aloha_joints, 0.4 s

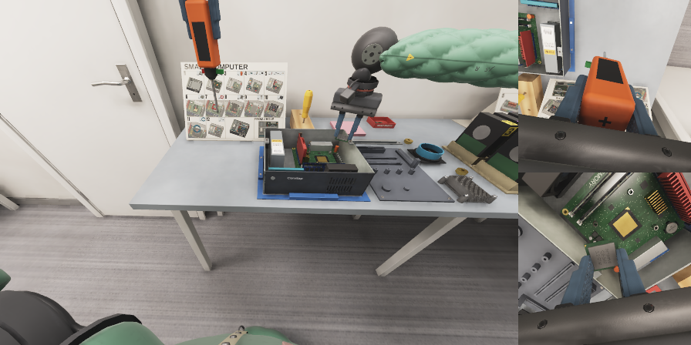R joints 114 49 -100 118 -73 90 -90, 653 -174 129, 1 -1 -100, 37 93 0, 29. L joints 145 47 -110 112 131 -97 61, 581 194 373, 0 -1 -100, 1 100 -1, 42. Torso joints 448. Base. Camera 143 13 394, 74 11 -67, 15 -99 0
[2.533, 0.814, -1.918, 1.948, 2.290, -1.693, 1.059, 0.38, 1.992, 0.847, -1.739, 2.063, -1.274, 1.575, -1.573, 0.27, 0.448, 0.000, 0.000, 0.000]

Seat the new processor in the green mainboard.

[2.533, 0.814, -1.918, 1.949, 2.290, -1.693, 1.059, 0.29, 1.923, 0.799, -1.716, 2.052, -1.324, 1.542, -2.007, 0.25, 0.449, 0.000, 0.000, 0.000]
